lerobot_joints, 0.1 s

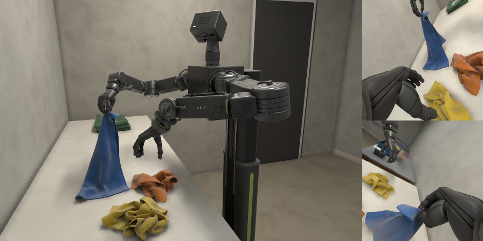R joints 65 53 -55 109 91 -57 -13, 524 -124 1131, 12 22 -97, 48 84 26, 0, tips 13 40 101, 17 53 106, 3 53 105, -11 46 103, -23 47 92. L joints 79 89 -89 134 78 -47 8, 397 257 1045, 0 0 -100, -77 64 0, 61, tips 12 -3 105, 18 -77 105, 3 -76 105, -11 -77 103, -23 -78 91. Torso joints 804. Base. Camera 522 1083 1372, -27 -93 -24, -96 28 -2
{"right_j1.pos": 64.6, "right_j2.pos": 53.5, "right_j3.pos": -54.9, "right_j4.pos": 108.6, "right_j5.pos": 90.7, "right_j6.pos": -57.0, "right_j7.pos": -12.8, "right_grip.pos": 1, "right_thumb_x.pos": 12.8, "right_thumb_y.pos": 39.8, "right_thumb_z.pos": 100.7, "right_index_x.pos": 16.9, "right_index_y.pos": 53.1, "right_index_z.pos": 105.9, "right_middle_x.pos": 3.3, "right_middle_y.pos": 52.7, "right_middle_z.pos": 105.3, "right_ring_x.pos": -10.8, "right_ring_y.pos": 46.0, "right_ring_z.pos": 102.6, "right_little_x.pos": -23.1, "right_little_y.pos": 47.3, "right_little_z.pos": 92.1, "left_j1.pos": 79.3, "left_j2.pos": 88.8, "left_j3.pos": -88.6, "left_j4.pos": 134.3, "left_j5.pos": 78.4, "left_j6.pos": -46.5, "left_j7.pos": 8.2, "left_grip.pos": 76, "left_thumb_x.pos": 12.5, "left_thumb_y.pos": -2.6, "left_thumb_z.pos": 104.5, "left_index_x.pos": 18.2, "left_index_y.pos": -76.6, "left_index_z.pos": 105.2, "left_middle_x.pos": 2.9, "left_middle_y.pos": -76.5, "left_middle_z.pos": 105.2, "left_ring_x.pos": -10.7, "left_ring_y.pos": -77.1, "left_ring_z.pos": 102.5, "left_little_x.pos": -23.4, "left_little_y.pos": -77.8, "left_little_z.pos": 90.7, "t1.pos": 804.3, "forward.pos": 0.0, "left.pos": 0.0, "turn_left.pos": 0.0}

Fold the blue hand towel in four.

{"right_j1.pos": 65.4, "right_j2.pos": 53.3, "right_j3.pos": -54.5, "right_j4.pos": 108.6, "right_j5.pos": 91.0, "right_j6.pos": -57.8, "right_j7.pos": -12.4, "right_grip.pos": 0, "right_thumb_x.pos": 18.0, "right_thumb_y.pos": 67.5, "right_thumb_z.pos": 81.7, "right_index_x.pos": 16.5, "right_index_y.pos": 28.2, "right_index_z.pos": 94.6, "right_middle_x.pos": 3.9, "right_middle_y.pos": 41.0, "right_middle_z.pos": 99.6, "right_ring_x.pos": -10.8, "right_ring_y.pos": 46.4, "right_ring_z.pos": 102.6, "right_little_x.pos": -23.1, "right_little_y.pos": 47.2, "right_little_z.pos": 92.1, "left_j1.pos": 80.0, "left_j2.pos": 89.0, "left_j3.pos": -87.7, "left_j4.pos": 134.5, "left_j5.pos": 79.7, "left_j6.pos": -47.6, "left_j7.pos": 8.0, "left_grip.pos": 76, "left_thumb_x.pos": 12.5, "left_thumb_y.pos": -2.3, "left_thumb_z.pos": 104.5, "left_index_x.pos": 18.1, "left_index_y.pos": -76.7, "left_index_z.pos": 105.1, "left_middle_x.pos": 3.0, "left_middle_y.pos": -76.6, "left_middle_z.pos": 105.2, "left_ring_x.pos": -10.7, "left_ring_y.pos": -77.3, "left_ring_z.pos": 102.5, "left_little_x.pos": -23.3, "left_little_y.pos": -77.7, "left_little_z.pos": 91.0, "t1.pos": 827.6, "forward.pos": 0.0, "left.pos": 0.0, "turn_left.pos": 0.0}
